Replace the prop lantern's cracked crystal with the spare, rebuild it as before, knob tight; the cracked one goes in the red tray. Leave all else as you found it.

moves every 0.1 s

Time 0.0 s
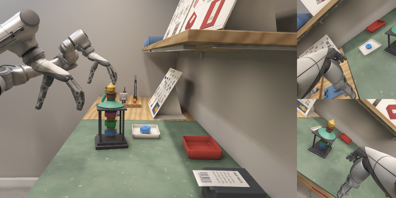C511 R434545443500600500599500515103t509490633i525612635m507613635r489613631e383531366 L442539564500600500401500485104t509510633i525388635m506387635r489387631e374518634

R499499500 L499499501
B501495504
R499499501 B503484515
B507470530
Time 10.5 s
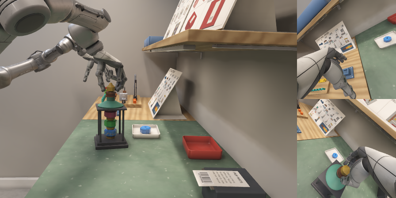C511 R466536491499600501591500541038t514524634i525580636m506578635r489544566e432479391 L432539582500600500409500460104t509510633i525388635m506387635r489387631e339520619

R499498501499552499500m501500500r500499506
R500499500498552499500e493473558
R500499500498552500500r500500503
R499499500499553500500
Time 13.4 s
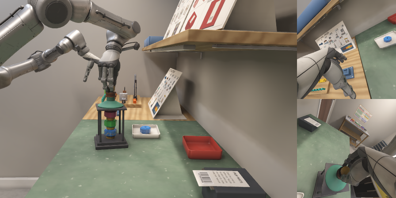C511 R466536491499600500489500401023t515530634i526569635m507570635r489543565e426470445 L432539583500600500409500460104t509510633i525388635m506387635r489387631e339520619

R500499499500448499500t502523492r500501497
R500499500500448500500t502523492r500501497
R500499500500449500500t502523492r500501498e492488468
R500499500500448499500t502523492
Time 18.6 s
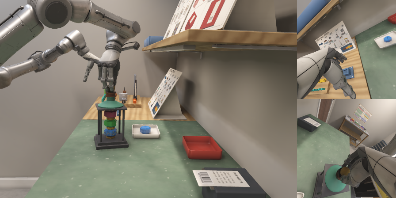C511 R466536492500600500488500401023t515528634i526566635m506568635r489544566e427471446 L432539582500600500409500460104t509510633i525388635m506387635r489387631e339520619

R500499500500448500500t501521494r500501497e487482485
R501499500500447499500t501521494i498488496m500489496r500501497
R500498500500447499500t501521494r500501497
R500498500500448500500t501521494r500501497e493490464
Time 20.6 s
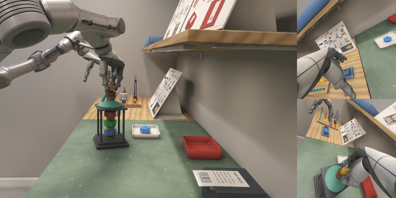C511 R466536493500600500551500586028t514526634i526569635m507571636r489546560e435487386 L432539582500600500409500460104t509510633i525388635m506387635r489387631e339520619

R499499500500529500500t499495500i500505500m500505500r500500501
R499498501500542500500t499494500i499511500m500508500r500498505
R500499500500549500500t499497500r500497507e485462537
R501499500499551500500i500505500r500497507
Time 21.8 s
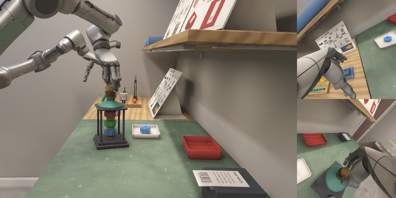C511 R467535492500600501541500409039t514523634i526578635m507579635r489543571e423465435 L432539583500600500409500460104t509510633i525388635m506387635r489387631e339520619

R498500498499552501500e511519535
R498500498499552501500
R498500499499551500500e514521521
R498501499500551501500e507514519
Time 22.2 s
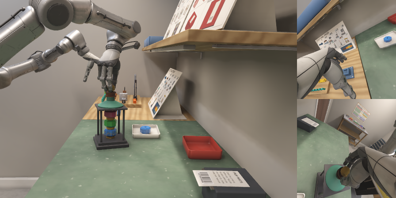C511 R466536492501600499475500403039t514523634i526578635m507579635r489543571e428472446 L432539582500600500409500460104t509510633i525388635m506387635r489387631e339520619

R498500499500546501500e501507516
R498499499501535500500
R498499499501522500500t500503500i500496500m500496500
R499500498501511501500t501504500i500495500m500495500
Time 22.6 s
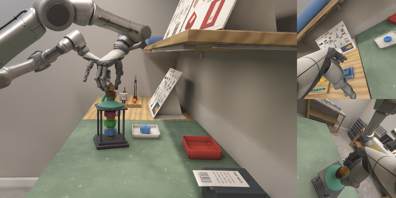C511 R466536492500600500428500430036t514524634i526576635m507577635r489543571e428473449 L432539582500600500409500460104t509510633i525388635m506387635r489387631e339520619

Ri500495500m500495500
Rt501503500i500495500m500495500
Rt500503500i500495500m500495500
Ri500495500m500495500
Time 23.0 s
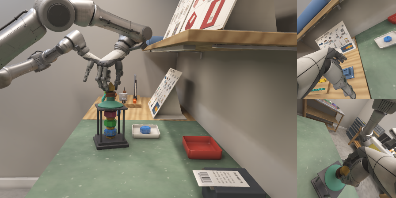C511 R466536492500600500428500431027t515528634i526571636m507571636r489543571e429474448 L432539582500600500409500460104t509510633i525388635m506387635r489387631e339520619

R499499498t501503501i499500500m500499500
Rt500507499i499496499m500496499r500500499
Rt501516496i498492498m499493497r500500497
R499499497t501515495i499491497m499492496
Rt501514496r500500497
Rt501517495i499490497m500491497r500500497
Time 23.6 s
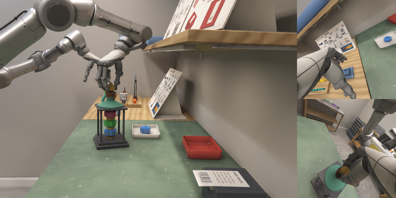C511 R466536492499600500428500431024t515529634i526570635m506569635r489543568e429474448 L432539583500600500409500460104t509510633i525388635m506387635r489387631e339520619

Rt501520495i499490498r500500497
Rt502522494i499489497m500490497r500500497
R500498498500499500500t502524493i498488497m500489496r500501497
R500498498500490500500t502524493r500501497e496500509
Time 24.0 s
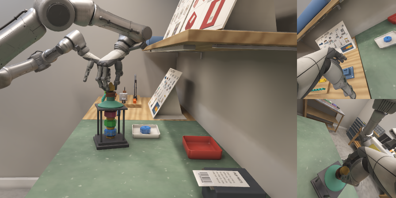C511 R466536492499600500428500431023t515529634i526569636m507568635r489544564e429474448 L432539583500600500409500460104t509510633i525388635m506387635r489387631e339520619

R500499498500478500500t502524492r500501497e496499507
R499499498500464499500t501520494i498489496m499491496e500500498
R499498498500453499500t501518495i499490497m499492497r500501498
R500498498500449500500t501520494i499489496m499491496
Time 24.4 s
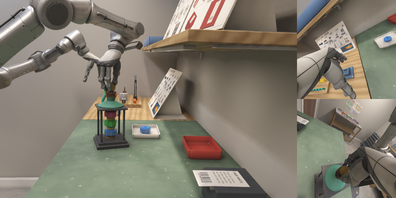C511 R466536492500600500470500405023t515529634i526570636m507568635r489545561e426471447 L432539582500600500409500460104t509510633i525388635m506387635r489387631e339520619

R499498498500449500500t501522493i498488496m500490496r500502499
R500498499500449499500t501524493m500489496
R500498499500448499500t501523493i498487497e489483473
R500498499500448499500t501523493
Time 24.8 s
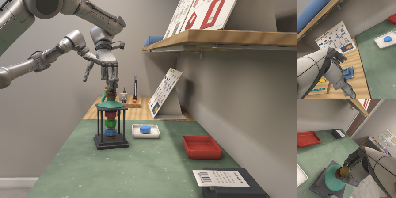C511 R466536492500600500536500407023t515529634i525570635m507568635r489547560e422464438 L432539582500600500408500460104t509510633i525388635m506387635r489387631e339520619

R499498499500449500500t501523492
R499498499501449500500t501523493i498487496e499497454
R499498499501449500500t501523493
R499498499501448500500t501523493
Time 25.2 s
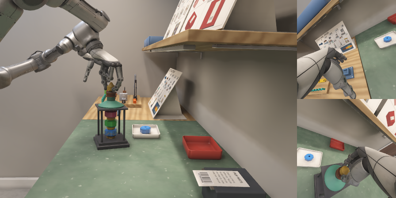C511 R466536491500600499591499458023t515530634i526570636m507569636r489547560e421462418 L432539582500600500408500460104t509510633i525388635m506387635r489387631e339520619

R499498499501448500500t501523493e511518444
R499498498501449500500t501523493
R498498499501449501500t501523493
R499498498501449501500t501523493e518538456
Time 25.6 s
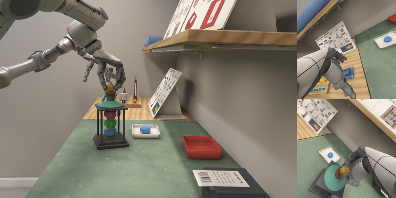C511 R466536492501600499590500543023t515530634i526570636m507569636r489547560e427472396 L432539582500600500409500460104t509510633i525388635m506387635r489387631e339520619

R499498498502451501500t501523493
R500498498502461501500t501523493
R500498498501472502500t500518495i498490497m499492497
R500498499501484502500t500506499i499497499m500497499
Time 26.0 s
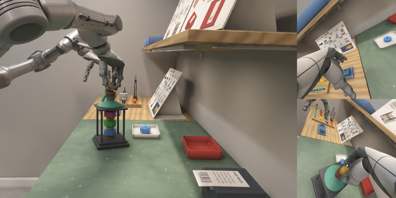C511 R466536492502600500554499584023t515529634i526569636m507568636r489547560e434485385 L432539582500600500409500460104t509510633i525388635m506387635r489387631e339520619

Rt500499500i500501500m500501500
Re505507501
R499499499500502501500i500501500m500501500
R499499499500510501500t500500499i500501500m500501500
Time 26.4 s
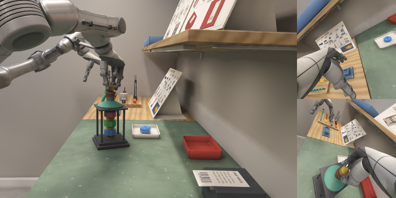C511 R466535492501600500547499588027t515527634i526571636m507570636r489547560e435488384 L432539582500600500409500460104t509510633i525388635m506387635r489387631e339520619

R498499500500522501500t500498500i500503500m500503500
R498499500500536500500t499494499i500507499m500507499r500499503
R498499500499546500500t499493500m500508499r500499506
R498499500499551500500t499496500i499504499m500505499r500499506
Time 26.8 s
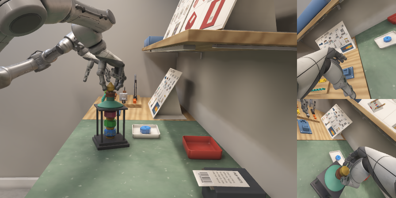C511 R466535491499600500583500557038t514522634i526577635m507576635r489546563e431478391 L432539582500600500409500460104t509510633i525388635m506387635r489387631e339520619

R499499500499552499500t500500501m500502500r500499506e487465549
R500499500499552499500t500502500r500498505
R500499499499553499500r500498504
R499500499498553500500e493485560
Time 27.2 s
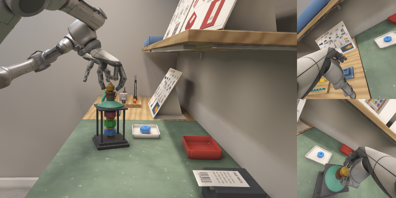C511 R466535492500600501600501493040t514522634i525578635m507578635r489544570e426466411 L432539582500600500409500460104t509510633i525388635m506387635r489387631e339520619

R499500499498552500500
R499499500498552500500
R499500499499552500500e504506550
R499501499499552500500
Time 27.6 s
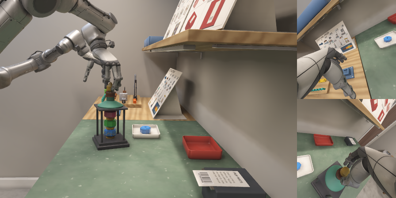C511 R466535492500600501559500419039t514523634i525578635m507578635r489543571e424465432 L432539583500600500409500460104t509510633i525388635m506387635r489387631e339520619

R498500498499553500500
R498500499499552501500
R499500499500552501500e513521525
R499501499500552501500e505514524
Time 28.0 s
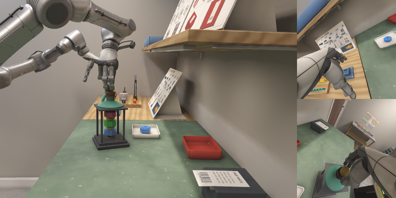C511 R466535492500600500485500401039t514523634i525578635m507578635r489543571e428472444 L432539582500600500409500460104t509510633i525388635m506387635r489387631e339520619

R498500499500550501500e499507522
R498499499500541500500e500504515
R499499498500529500500t500501500m500498500
R499500498501516500500t501504500i500496500m500495500
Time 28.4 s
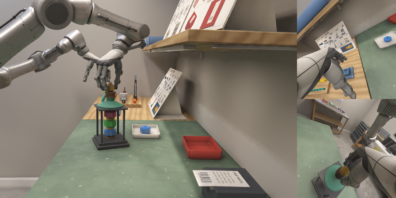C511 R465535492500600499432500427039t514523634i525578635m507578635r489543571e428473449 L432539583500600500409500460104t509510633i525388635m506387635r489387631e339520619

R500500498501506501500m500495500
Rt501504500m500495500
R499500499500500500500t501503500i500496500m500495500
Rt500503500m500495500
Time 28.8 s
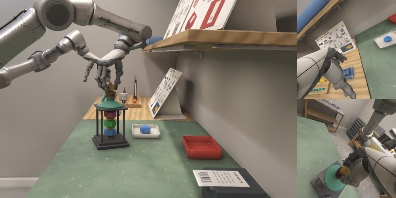C511 R466535492500600500428500431029t515527634i525574635m507572635r489543571e428473448 L432539582500600500409500460104t509510633i525388635m506387635r489387631e339520619

Rt500503500i500496500m500495500
R499499498501498500500t500499500i500496500m500500499
R500499499500490500500i500496500m500500499
R500499499500478500500t500506499i500499500m500496499
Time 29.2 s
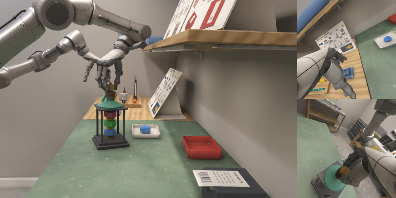C511 R466535492500600500432500426027t515527634i526570635m507571635r489543571e428473449 L432539582500600500409500460104t509510633i525388635m506387635r489387631e339520619

R499499499500464500500t501515497i499495499m500491498r500501498e500500500
R500499499500454500500t502522494i498491497m499488496r500500497
R500499499500449500500t502522493i498489496m499488495r500500497
R500499499500448499500t502521494r500500497
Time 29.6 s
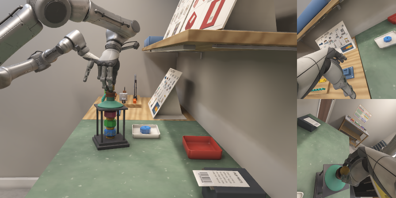C511 R466535492499600500479500402024t515530634i525570635m506569636r489544569e425469446 L432539582500600500409500460104t509510633i525388635m506387635r489387631e339520619

R500499499500448499500t501521494i499490497m500488495r500500497
R500498499500448499500t501520494r500500497e488483473
R499498499500449499500t501521493r500501497
R499498499500449500500t501521493r500501497
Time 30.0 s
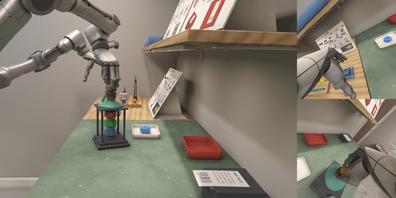C511 R466535492500600499561499421023t515530634i525570635m506569635r489544565e421462434 L432539582500600500408500460104t509510633i525388635m506387635r489387631e339520619

R499499499501449500500t501520494r500501497e500496454
R499498499501449500500t501520494r500501497
R498498499501449500500t501520494
R499499499501448500500t501520494r500501499e510518445
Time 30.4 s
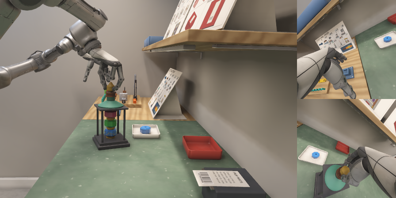C511 R466535492500600499599500487023t515530634i525570635m506569635r489545561e423463412 L432539582500600500408500460104t509510633i525388635m506387635r489387631e339520619

R499499498501449500500t500520494r500501499
R498498498501449500500t500521494
R499499498501449501500t500520494
R500498498501451501500t500520494e519540465
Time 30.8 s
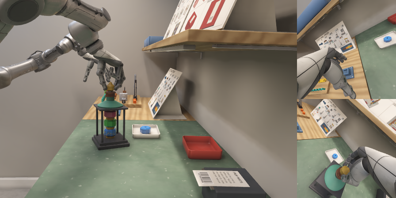C511 R466535492501600499580500560023t515530634i526570635m506569635r489546560e429476392 L432539582500600500409500460104t509510633i525388635m506387635r489387631e339520619

R500498498502460501500t500520494
R500498498502472501500t500516496i499493498m500491497
R500498498501485501500t500505499i500498499m500497499
Rt500499500i500501500m500501500
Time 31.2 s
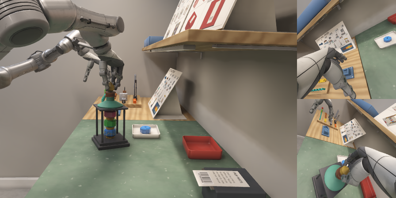C511 R466535492502600500547499588024t515530634i526571635m506569636r489546560e434486385 L432539582500600500409500460104t509510633i525388635m506387635r489387631e339520619

R499499499501499502500
R499499499501501501500i500501500e505506501
R499499499500510501500t500499500m500500499
R499500499500522501500t500497500i500503500m500503500
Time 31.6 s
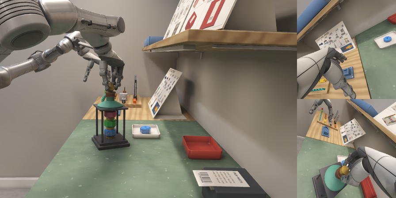C511 R466535491500600500551499586027t515528634i526573635m506571636r489546560e435487385 L432539582500600500409500460104t509510633i525388635m506387635r489387631e339520619

R498499500500536500500t499494500i499506500m500508500r500499503
R498499501499546500500t499496500i499507500r500499506
R498499501499551500500i500503500m500504500r500499507e485461543
R499499501499553499500r500499506
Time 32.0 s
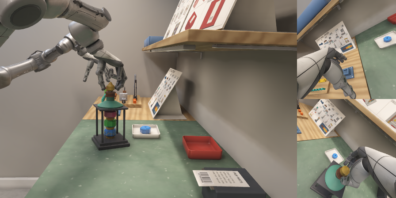C511 R466535492499600501592501540039t514523634i525579635m506578636r489545565e429474395 L432539582500600500409500460104t509510633i525388635m506387635r489387631e339520619

R499498500499553499500r500499505
R500499499499553499500i500499500r500499504e491478559
R500500499498552500500
R499499499498552500500
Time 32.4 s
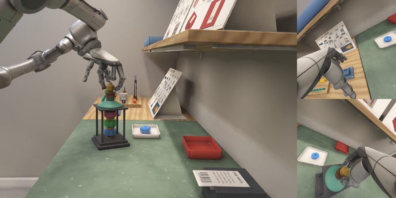C511 R466535492500600501593501464039t514523634i526578635m506578636r489544571e424464417 L432539582500600500409500460104t509510633i525388635m506387635r489387631e339520619

R499500499499552500500e499500555
R499500499499552500500
R498500499499552500500
R499500498499552501500
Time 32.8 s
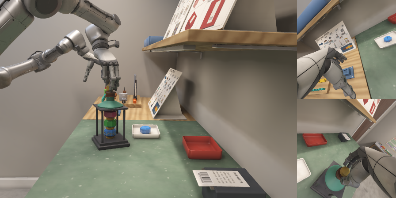C511 R466535492501600501542500409038t514523634i526578635m506578636r489544571e424465436 L432539583500600500409500460104t509510633i525388635m506387635r489387631e339520619

R499500498499552501500e513520532
R499501498499552501500
R498501499500552501500e509516522
R499500499500550501500e500508521
